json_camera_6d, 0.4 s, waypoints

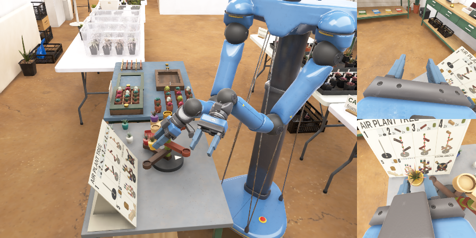R -99 100 1207, -71 66 24, -22 -53 82, 38. L 79 103 976, -46 81 -37, -86 -29 42, 56. Base. Camera 989, 2 -85 -53
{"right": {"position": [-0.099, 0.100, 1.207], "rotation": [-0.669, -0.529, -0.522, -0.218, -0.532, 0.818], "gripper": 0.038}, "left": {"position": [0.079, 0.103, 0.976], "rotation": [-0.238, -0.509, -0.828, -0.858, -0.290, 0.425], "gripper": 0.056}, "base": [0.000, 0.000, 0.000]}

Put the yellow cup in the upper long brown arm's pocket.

{"right": {"position": [-0.128, 0.160, 1.297], "rotation": [-0.706, -0.634, -0.315, 0.103, -0.532, 0.841], "gripper": 0.030}, "left": {"position": [0.079, 0.103, 0.977], "rotation": [-0.238, -0.509, -0.827, -0.857, -0.290, 0.425], "gripper": 0.056}, "base": [0.000, 0.000, 0.000]}
